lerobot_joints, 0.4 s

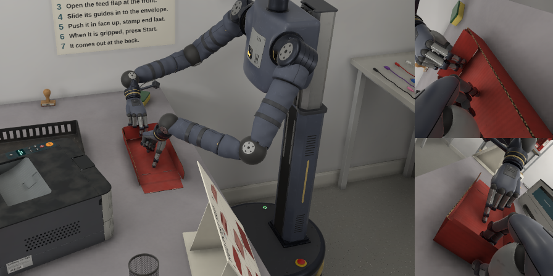R joints 31 35 -39 76 96 -70 -80, 506 -154 25, 2 26 -97, 1 97 26, 18, tips 15 32 124, 24 64 125, 7 65 124, -10 42 57, -22 40 54. L joints 33 23 -53 90 56 -58 -53, 501 12 12, 28 0 -96, 3 100 1, 62, tips 11 5 125, 11 -100 125, 6 -44 72, -10 -41 64, -21 -40 58. Torso joints 710. Base. Camera 894 1785 1176, -28 -81 -51, -95 31 3
{"right_j1.pos": 31.4, "right_j2.pos": 35.1, "right_j3.pos": -39.1, "right_j4.pos": 76.1, "right_j5.pos": 96.3, "right_j6.pos": -69.7, "right_j7.pos": -80.2, "right_grip.pos": 19, "right_thumb_x.pos": 15.3, "right_thumb_y.pos": 31.6, "right_thumb_z.pos": 123.7, "right_index_x.pos": 24.1, "right_index_y.pos": 64.2, "right_index_z.pos": 124.8, "right_middle_x.pos": 6.5, "right_middle_y.pos": 64.7, "right_middle_z.pos": 124.5, "right_ring_x.pos": -10.0, "right_ring_y.pos": 42.2, "right_ring_z.pos": 57.2, "right_little_x.pos": -21.7, "right_little_y.pos": 40.1, "right_little_z.pos": 54.0, "left_j1.pos": 33.4, "left_j2.pos": 22.6, "left_j3.pos": -53.5, "left_j4.pos": 90.0, "left_j5.pos": 56.3, "left_j6.pos": -58.4, "left_j7.pos": -53.4, "left_grip.pos": 64, "left_thumb_x.pos": 11.0, "left_thumb_y.pos": 4.6, "left_thumb_z.pos": 124.7, "left_index_x.pos": 10.6, "left_index_y.pos": -100.4, "left_index_z.pos": 124.7, "left_middle_x.pos": 6.4, "left_middle_y.pos": -43.9, "left_middle_z.pos": 72.3, "left_ring_x.pos": -9.7, "left_ring_y.pos": -40.7, "left_ring_z.pos": 64.1, "left_little_x.pos": -21.2, "left_little_y.pos": -39.6, "left_little_z.pos": 58.0, "t1.pos": 709.5, "forward.pos": 0.0, "left.pos": 0.0, "turn_left.pos": 0.0}

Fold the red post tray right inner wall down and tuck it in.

{"right_j1.pos": 31.8, "right_j2.pos": 33.4, "right_j3.pos": -39.5, "right_j4.pos": 71.9, "right_j5.pos": 96.5, "right_j6.pos": -70.3, "right_j7.pos": -82.3, "right_grip.pos": 3, "right_thumb_x.pos": 15.4, "right_thumb_y.pos": 33.8, "right_thumb_z.pos": 122.8, "right_index_x.pos": 23.9, "right_index_y.pos": 62.4, "right_index_z.pos": 124.5, "right_middle_x.pos": 6.4, "right_middle_y.pos": 64.0, "right_middle_z.pos": 124.3, "right_ring_x.pos": -10.0, "right_ring_y.pos": 41.9, "right_ring_z.pos": 58.6, "right_little_x.pos": -21.7, "right_little_y.pos": 41.2, "right_little_z.pos": 52.9, "left_j1.pos": 33.8, "left_j2.pos": 21.3, "left_j3.pos": -54.6, "left_j4.pos": 87.0, "left_j5.pos": 55.4, "left_j6.pos": -59.1, "left_j7.pos": -53.5, "left_grip.pos": 66, "left_thumb_x.pos": 15.1, "left_thumb_y.pos": 6.6, "left_thumb_z.pos": 125.1, "left_index_x.pos": 14.7, "left_index_y.pos": -100.6, "left_index_z.pos": 125.7, "left_middle_x.pos": 6.4, "left_middle_y.pos": -43.8, "left_middle_z.pos": 72.2, "left_ring_x.pos": -9.7, "left_ring_y.pos": -40.8, "left_ring_z.pos": 64.0, "left_little_x.pos": -21.0, "left_little_y.pos": -39.6, "left_little_z.pos": 57.8, "t1.pos": 708.0, "forward.pos": 0.0, "left.pos": 0.0, "turn_left.pos": 0.0}
